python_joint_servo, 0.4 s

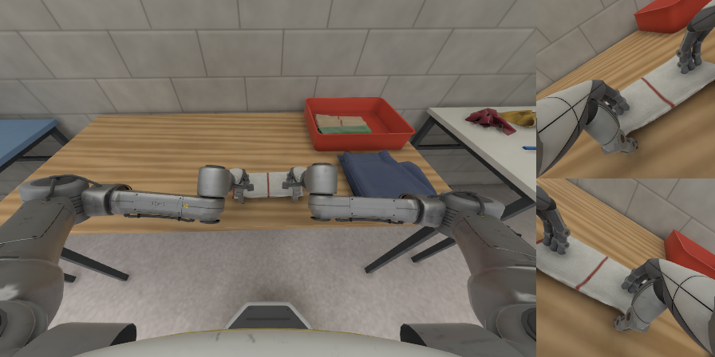R joints 46 47 -71 130 19 -82 91, 548 -89 22, 2 14 -99, 100 3 2, 57, tips 13 15 134, 25 87 136, 6 88 135, -11 88 132. L joints 52 50 -79 131 19 -79 99, 540 90 22, 2 -14 -99, -100 3 -2, 57, tips 13 -14 134, 25 -88 135, 6 -87 135, -11 -88 131. Torso joints 670. Base. Head 0 49. Camera 133 0 566, 66 0 -75, 0 -100 0
right.servo_j([0.805, 0.821, -1.238, 2.263, 0.332, -1.430, 1.587])
right.gripper.move(0.057)
right.move_thumb(0.013, 0.015, 0.134)
right.move_index(0.025, 0.087, 0.136)
right.move_middle(0.006, 0.088, 0.135)
right.move_ring(-0.011, 0.088, 0.132)
left.servo_j([0.915, 0.879, -1.385, 2.291, 0.334, -1.383, 1.724])
left.gripper.move(0.057)
left.move_thumb(0.013, -0.014, 0.134)
left.move_index(0.025, -0.088, 0.135)
left.move_middle(0.006, -0.087, 0.135)
left.move_ring(-0.011, -0.088, 0.131)
torso.move(0.670)
base.move(0.000, 0.000, 0.000)
head.move(0.001, 0.848)

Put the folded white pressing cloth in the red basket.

right.servo_j([0.795, 0.817, -1.243, 2.252, 0.319, -1.420, 1.587])
right.move_thumb(0.012, 0.014, 0.134)
left.servo_j([0.903, 0.874, -1.390, 2.279, 0.318, -1.374, 1.723])
left.move_thumb(0.012, -0.014, 0.134)
left.move_index(0.025, -0.087, 0.135)
